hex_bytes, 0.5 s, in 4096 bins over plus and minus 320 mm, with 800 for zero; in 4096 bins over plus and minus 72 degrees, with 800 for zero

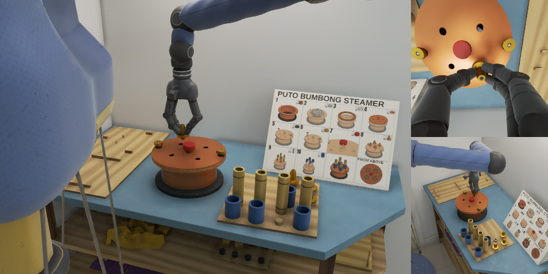R -75 526 1271, 0 100 -1, -91 0 42, 12, tips 0 -17 175, 15 13 176, -15 23 179. Base. Camera 696, 0 40 92, 100 0 0

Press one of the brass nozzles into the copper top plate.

81281E824800800800FFF800800800800800800800800800800800800
